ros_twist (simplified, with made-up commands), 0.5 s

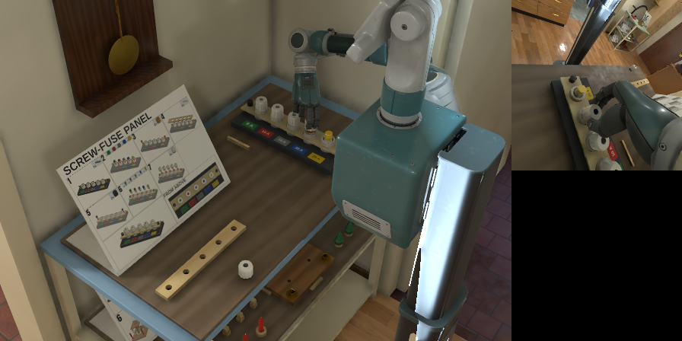R 476 -373 108, -1 1 -100, -66 75 1, 27, tips 15 26 124, 24 68 125, 6 67 125, -10 43 56, -22 41 51. Base. Camera -354 931 1309, 46 -58 -67, -79 -62 0

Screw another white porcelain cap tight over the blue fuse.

twist: {linear: {x: 0.000, y: 0.000, z: -0.006}, angular: {x: 0.00, y: 0.00, z: 0.00}}
gripper: {position: 0.012}
thumb: {thumb_x: 0.000, thumb_y: 0.000, thumb_z: 0.000}
index: {index_x: 0.000, index_y: 0.000, index_z: 0.000}
middle: {middle_x: 0.000, middle_y: 0.000, middle_z: 0.000}
ring: {ring_x: 0.000, ring_y: 0.000, ring_z: 0.000}
little: {little_x: 0.000, little_y: 0.000, little_z: 0.000}
cmd_vel: {linear: {x: 0.000, y: 0.000}, angular: {z: 0.000}}
